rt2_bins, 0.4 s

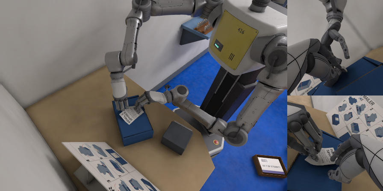R 682 20 127, -7 1 -100, 23 97 -1, 23, tips 15 31 134, 25 70 135, 6 70 135, -11 71 132. L 617 42 113, 77 -5 -64, -64 5 -77, 0, tips 18 -46 134, 24 -57 135, 6 -54 135, -11 -54 131. Base. Camera 799 522 814, -26 -59 -77, -93 36 4

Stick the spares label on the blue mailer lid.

0 128 145 106 128 128 128 198 128 128 128 128 128 128 128 128 128 128 128 128 128 129 128 128 128 128 255 128 128 128 128 128 128 128 128 128 128 128 128 128 128 128
